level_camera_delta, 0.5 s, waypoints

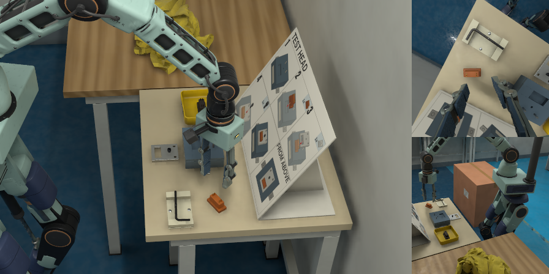R 58 1195 1135, -1 100 1, -78 -1 63, 54. Base. Camera 2082, 2 69 73, 100 -3 0

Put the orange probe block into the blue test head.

R503523475499527500500 B500500500
